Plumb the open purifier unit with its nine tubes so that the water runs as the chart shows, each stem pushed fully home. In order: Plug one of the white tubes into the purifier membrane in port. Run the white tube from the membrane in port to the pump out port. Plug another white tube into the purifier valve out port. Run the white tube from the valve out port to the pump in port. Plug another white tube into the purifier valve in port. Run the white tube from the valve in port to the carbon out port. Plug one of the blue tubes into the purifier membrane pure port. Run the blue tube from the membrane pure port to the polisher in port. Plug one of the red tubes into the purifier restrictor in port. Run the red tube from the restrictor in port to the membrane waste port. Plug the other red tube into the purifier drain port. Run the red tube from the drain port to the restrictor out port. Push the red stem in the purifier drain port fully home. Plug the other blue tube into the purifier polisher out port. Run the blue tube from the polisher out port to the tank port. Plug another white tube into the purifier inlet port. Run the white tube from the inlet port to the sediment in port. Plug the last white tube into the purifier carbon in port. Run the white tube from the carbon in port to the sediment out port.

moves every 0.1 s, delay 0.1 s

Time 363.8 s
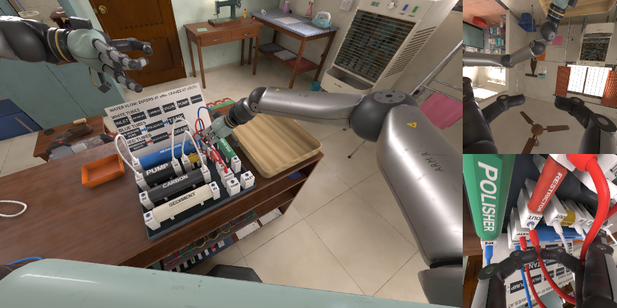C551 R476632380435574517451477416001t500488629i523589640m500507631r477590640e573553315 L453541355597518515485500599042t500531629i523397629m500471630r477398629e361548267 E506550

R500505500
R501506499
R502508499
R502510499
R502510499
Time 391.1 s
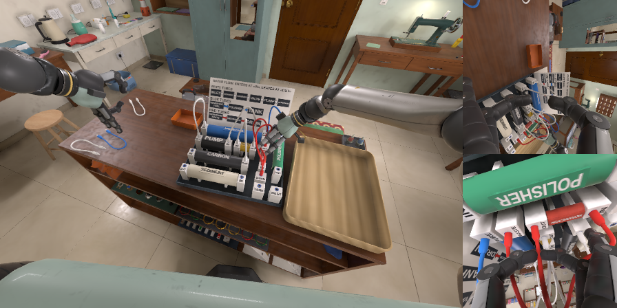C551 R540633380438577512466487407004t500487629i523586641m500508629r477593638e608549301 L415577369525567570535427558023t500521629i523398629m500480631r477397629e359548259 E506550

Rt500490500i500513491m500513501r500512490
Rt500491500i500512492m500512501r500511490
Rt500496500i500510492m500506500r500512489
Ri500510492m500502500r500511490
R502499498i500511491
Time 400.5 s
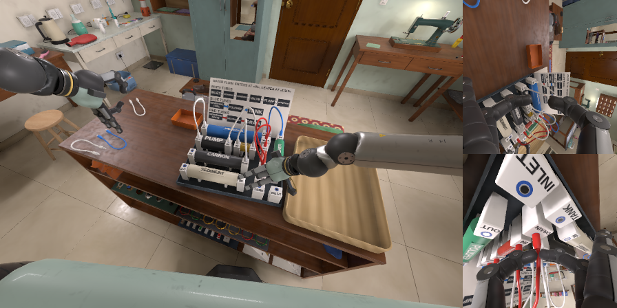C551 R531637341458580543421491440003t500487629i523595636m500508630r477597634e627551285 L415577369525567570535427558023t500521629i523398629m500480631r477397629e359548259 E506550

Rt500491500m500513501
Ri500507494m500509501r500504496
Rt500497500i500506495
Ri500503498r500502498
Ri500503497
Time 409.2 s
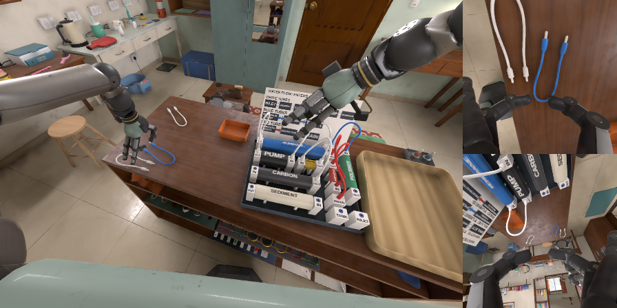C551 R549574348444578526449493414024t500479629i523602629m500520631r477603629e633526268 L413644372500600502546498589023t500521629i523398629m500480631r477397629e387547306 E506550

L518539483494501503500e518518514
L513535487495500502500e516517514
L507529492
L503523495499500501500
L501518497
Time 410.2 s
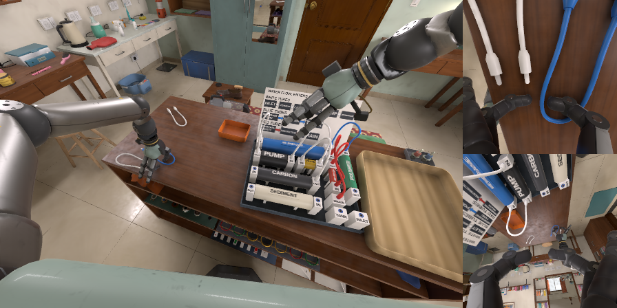C551 R549574348444578526449493414024t500479629i523602629m500520631r477603629e633526268 L418664368497600496547505588022t500520627i523398629m500480631r477397629e394557311 E506550

hold
Lt500501502m500502500
L499502498t500497502m500505500
L500501498
Lm500505500
Lt500497501m500505500
Lm500505500
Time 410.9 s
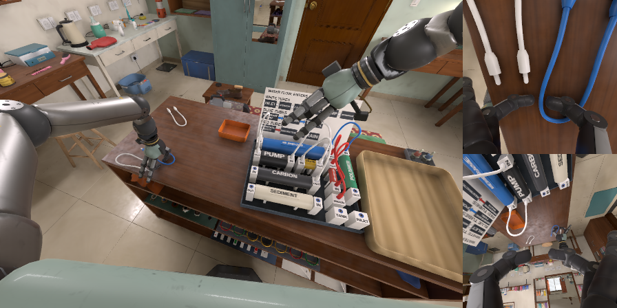C551 R549574348444578526449493414024t500479629i523602629m500520631r477603629e633526268 L418664368497600496547505588013t500517628i523398629m500486631r477397629e394557311 E506550

Lt500497501m500505500
Lt500497501m500505500
L498501498t500497501m500505500
L498500498t500497501m500505500
Lt500496501m500505500
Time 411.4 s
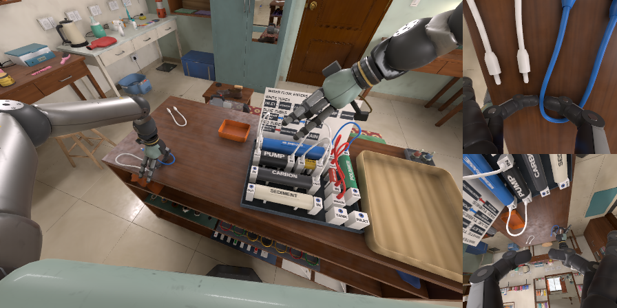C551 R549574348444578526449493414024t500479629i523602629m500520631r477603629e633526268 L418664368497600496547505588005t500514628i523398629m500492631r477397629e394557311 E506550

L499499498t500496500m500506499
L499498498t500498500m500504499
L499498498t500497498i500501501m500507496r500501501
L499498498t500493496i500506505m500511493r500504503
Lt500491494m500515490r500507506
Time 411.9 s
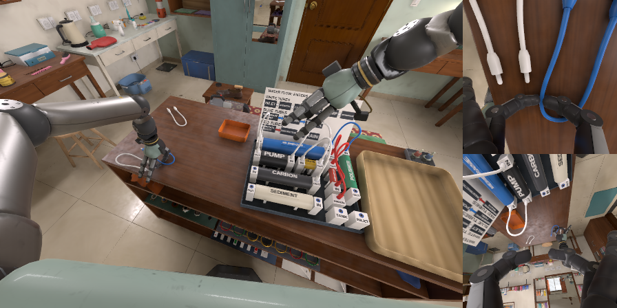C551 R549574348444578526449493414024t500479629i523602629m500520631r477603629e633526268 L418663368497600495547506588001t500513629i523399630m500494632r477398630e394557311 E506550

Li500506505
Lt500492495i500506505m500513491r500506505
Li500506505r500506505
Li500507505r500507505
L500498498
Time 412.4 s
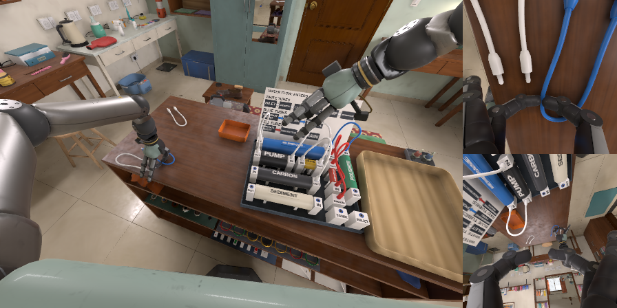C551 R549574348444578526449493414024t500479629i523602629m500520631r477603629e633526268 L418663368497600495547506588000t500512629i523407637m500495631r477406637e394556311 E506550

hold
Li500504502
Li500504502
Li500505503
L500496499i500506503
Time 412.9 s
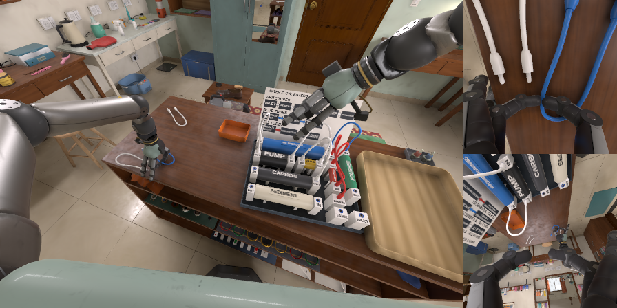C551 R549574348444578526449493414024t500479629i523602629m500520631r477603629e633526268 L418663367497600495547506588000t500512629i523413641m500495631r477414642e394556311 E506550

L500489499r500497498
L500481499501500499500
L500475499i500504502
L500467499503500499500i500504502
L500460499506500497500
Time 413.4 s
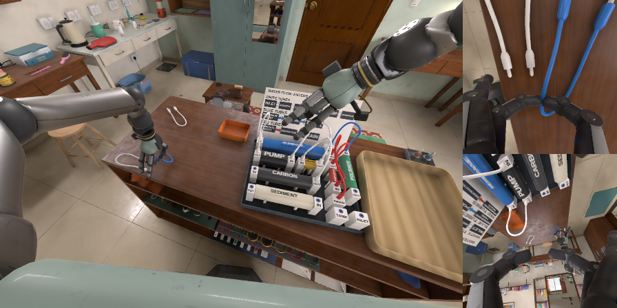C551 R549574348444578526449493414024t500479629i523602629m500520631r477603629e633526267 L418652367498600498547503588000t500512629i523420644m500495631r477414642e390551308 E506550

L499453498509499496500
L499450497511498495500
L499449497512497493500e473485470
L499449498512494493500e476486470
L500451499511490493500
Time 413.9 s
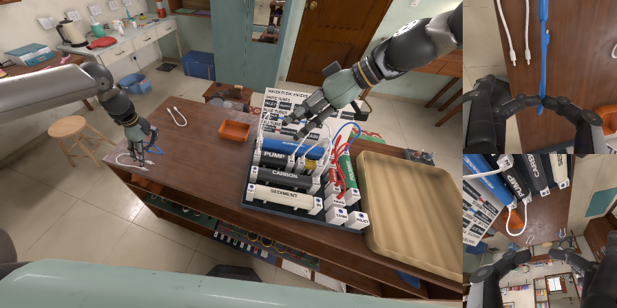C551 R549574348444578526450493414024t500479629i523602629m500520631r477603629e634526268 L418625367508598519541480589000t500512629i523422645m500495631r477413642e375542292 E506550

L501452499509487492500
L500454498508487491500
L501457498508487491500
L502460498507487490500
L504465498505488489500
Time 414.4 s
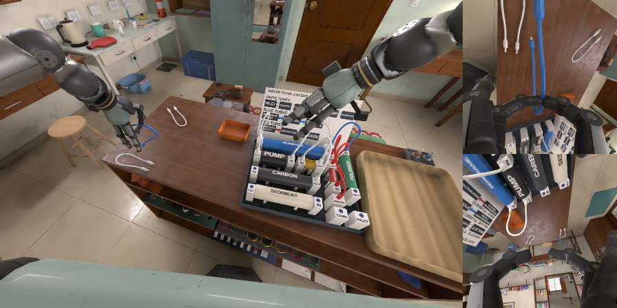C551 R549574348444578526449493414024t500479629i523602629m500520631r477603629e634526268 L418601367517591538513460591000t500512629i523422645m500495631r477413642e367541279 E506550

L505467498505489487500
L505468498505489487500
L505469498505490487500
L507470498505490486500
L509470497504491485500
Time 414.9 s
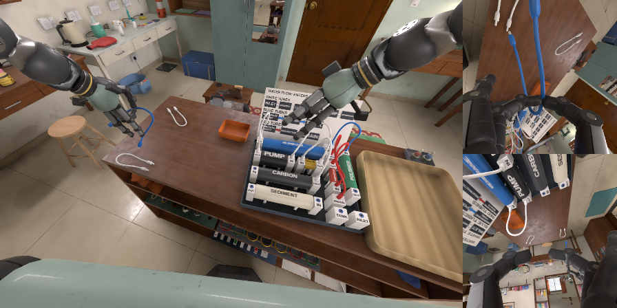C551 R549574348444578526449493414024t500479629i523602629m500520631r477603629e634526268 L421584367529581551483452586000t500512629i523422645m500495631r477413642e362543270 E506550

L512472496502494485500
L516473497501496484500
L519475497501498483500
L521476496500499482500
L522477495499500482500
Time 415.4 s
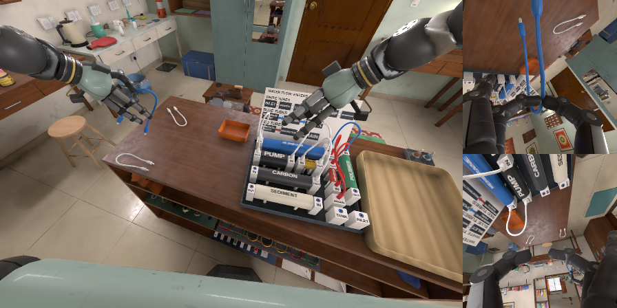C551 R549574349444578526449493414024t500479629i523602629m500520631r477603629e634526268 L432568366551566555461460583000t500512629i523422645m500495631r477413641e360544265 E506550

L523476496500500482500
L523477496500500482500
L526479495499502482500
L530482495498504484500
L536486495498506485500e502497506
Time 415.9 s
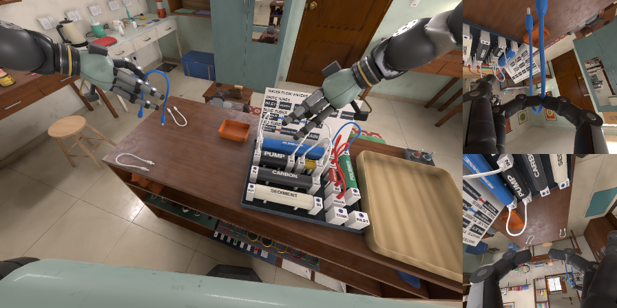C551 R549574349444579526449493414024t500479629i523602629m500520631r477603629e634526268 L445558364569550553453475585000t500512629i523422645m500495631r477413641e360546264 E506550

L542490494497509486500
R488500500500499501500 L547493493497512487500
R467500503499497502500 L549496494496513487500
R451500506498495503500 L549495494496513487500
R446499507498494503500 L548496495497512487500e514498529
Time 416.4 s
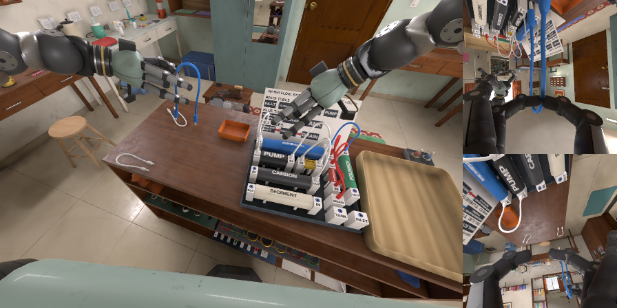C551 R536574350441577523453490412024t500479629i523602629m500520631r477603629e628525276 L470554362588533533468491594000t500512629i523422645m500495631r477413641e363545274 E506550

R445499506498494503500 L549496494497513487500
R447499505498495504500e469495531 L549495492496513488500
R459499503499496503500 L539496493497510491500
R482499501500498502500 L520497496
R497499499
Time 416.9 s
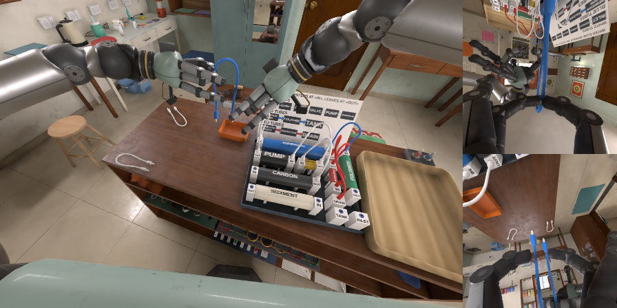C551 R513574353436575515461485409024t500479629i523602629m500520631r477603629e615523289 L492552359597518514485501599000t500512629i523422645m500495631r477413641e371545287 E506550

L500498497501500499500
hold
R501499499
hold
hold
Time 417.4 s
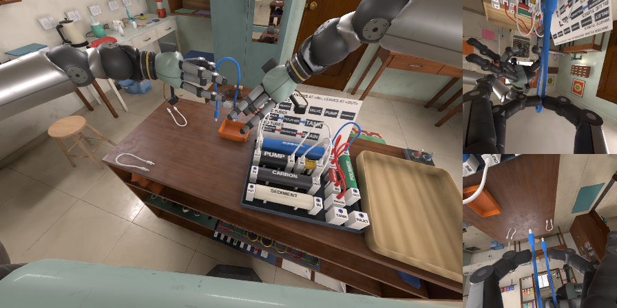C551 R513574353436575515461485409024t500479629i523602629m500520631r477603629e616523289 L492552359597517514485500599000t500512629i523422645m500495631r477413641e371545287 E506550

hold
hold
L501499498
hold
hold
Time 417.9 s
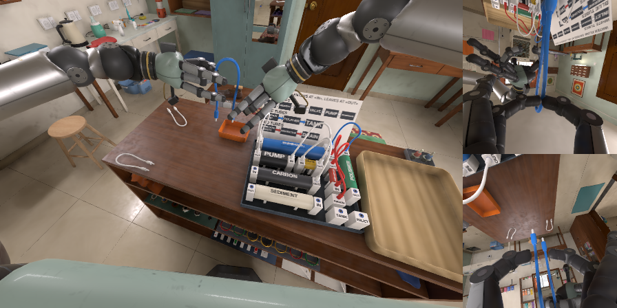C551 R513574353436575515461485409024t500479629i523602629m500520631r477603629e616523289 L492552359597517514485500599000t500512629i523422645m500495631r477413641e371545287 E506550

hold
hold
R491506504500503497500
R481513510499505494500
R476515512499505494500
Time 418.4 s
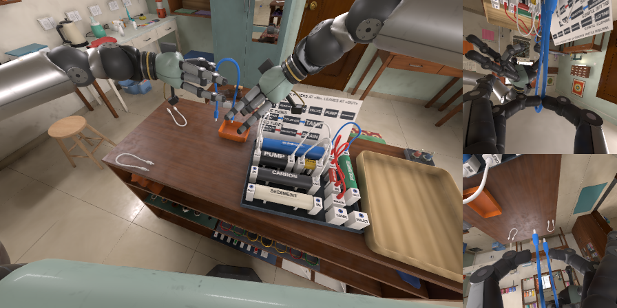C551 R508578356440578517457486411024t500479629i523602629m500520631r477603629e610522293 L492552359597517514485500599000t500512629i523422645m500495631r477413641e371546288 E506550

R477513511499505495500
R481511510500504496500
R484508508500503497500
R485506507
R487504506
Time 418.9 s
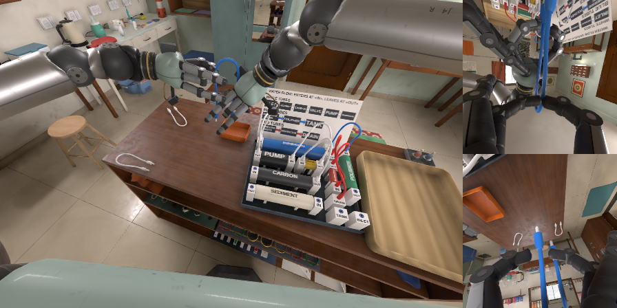C551 R498583362446582519451488414024t500479629i523602629m500520631r477603629e597521301 L492552359597517514485500599000t500512629i523422645m500495631r477413641e371545287 E506550

R493502503
R498500500
hold
hold
hold
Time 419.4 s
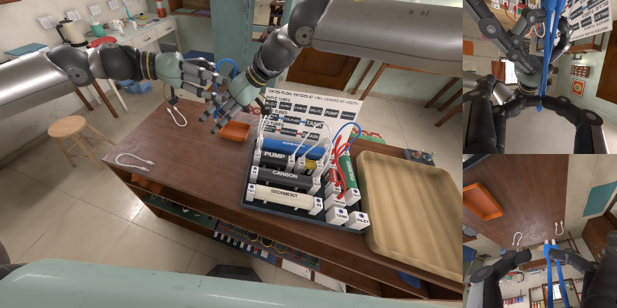C551 R497584363446582519451488414024t500479629i523602629m500520631r477603629e595522302 L492552359597517514485500599000t500512629i523422645m500495631r477413641e371545287 E506550

hold
R496498499502500506500
R492496498503501512500
R493496497504502515500
R492495498504501515500e520521496
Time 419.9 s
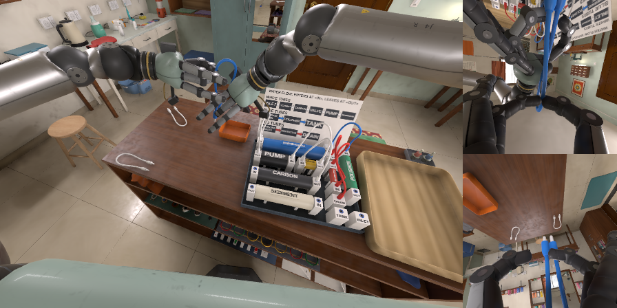C551 R493583362433570524452484414024t500479629i523602629m500520631r477603629e602528301 L492552359597517514485500599000t500512629i523422645m500495631r477413641e371545287 E506550

R491495498504501515500
R491495498504501514500
R495498498502501509500
R499499498
hold
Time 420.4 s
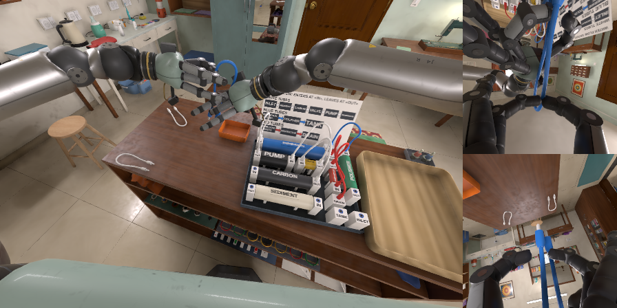C551 R490581362423558528454480414024t500479629i523602629m500520631r477603629e608537299 L492552359597517514485500599000t500512629i523422645m500495631r477413641e371546287 E506550

hold
R497501499t500502500m500498500
R494503500t500505500m500495500
Rm500495500
Rt500504500m500495500
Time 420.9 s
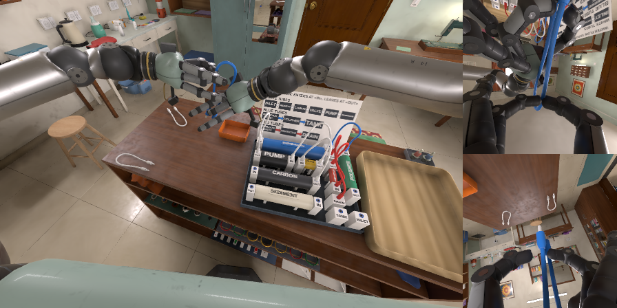C551 R488582363423558528454479414016t500482629i523602629m500516631r477603629e607537300 L492552359597517514485500599000t500512629i523422645m500495631r477413641e371546287 E506550

R501499498t500503500m500495500
Rt500503500m500495500
Rt500503500m500495500
Rt500504500m500495500
Rt500504500m500495500
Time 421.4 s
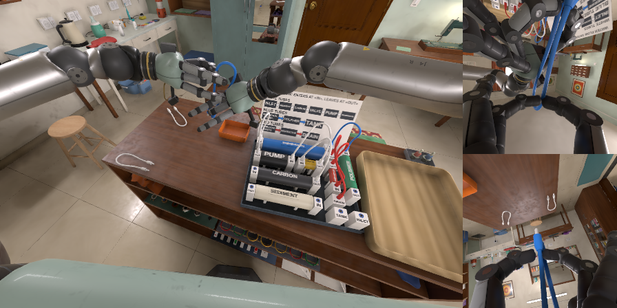C551 R488582363423558528454480414007t500486630i523602629m500510631r477603629e607537300 L492552359597517514485500599000t500512629i523422645m500495631r477413641e371546287 E506550

Rt500505499m500495500
Rt500500499m500494500
Rt500499499m500497499
Rt500504497i500499501m500494496r500498501
Rt500507496i500494505m500492495r500494505
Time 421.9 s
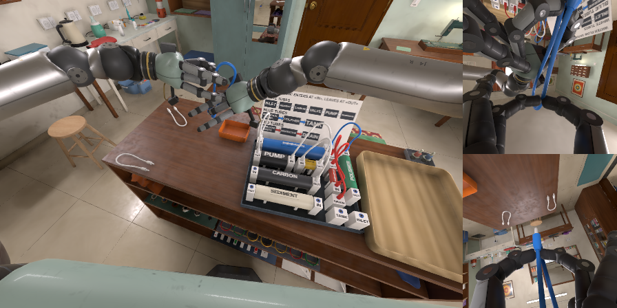C551 R488582363423558528454480414004t500486630i523602630m500507631r477601630e607537300 L492552359597517514485500599000t500512629i523422645m500495631r477413641e371546287 E506550

Rr500494505
Ri500494505r500494505
Ri500494505r500494505
R503500499501500498500i500493505r500493505 L499498498t500493496i500500499m500511493r500497498
R508501500501500491500i500493505r500493504 L493497497t500501498i500492496m500501496r500493495
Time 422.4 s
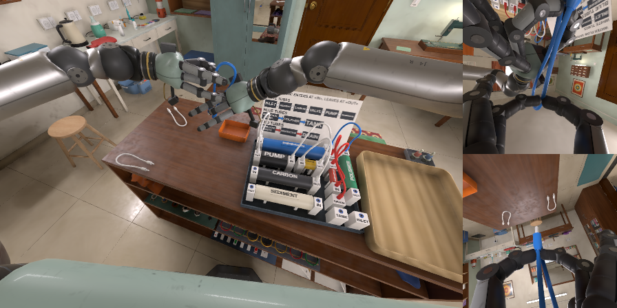C551 R488582363424558528453481414003t500487630i523594636m500507631r477593637e607537300 L491552359597517514485500599000t500512629i523422645m500495631r477413641e371546287 E506550

R513501500502500484500i500493504r500493504 L487496496t500512500i500481489m500485500r500492494
R515501500502500482500i500493504r500493504 L480495496t500518501i500481489m500477500r500487490
R516501500502500481500i500493504r500493504 L476495496t500519501i500484488m500477500
R516501500501500481500i500493504r500493504 L473494495t500512501m500486500
R515500500501501484500i500494503r500494503e479474500 L471493495t500506500r500494495
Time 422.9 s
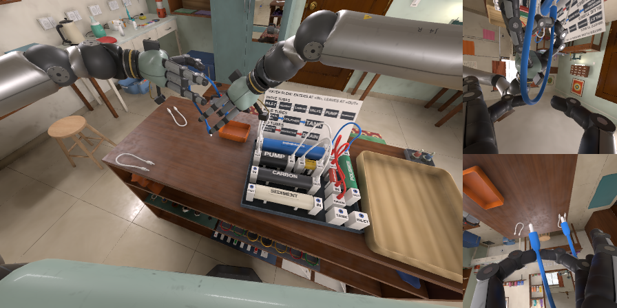C551 R497584363448580530450500413003t500487630i523582643m500507631r477582643e598523301 L478550357597517515485500599042t500530629i523402633m500471630r477400632e367546279 E506550

R509499500501501491500t500505498i500498501m500494497r500498501 L469492495m500499500
Ri500502499r500502499 L468490496
Rt500505497i500504498r500504498 L467487497
Rt500506497i500502499m500493496r500503499 L466485498i500496497
Ri500499500r500499501 L465485498t500499500
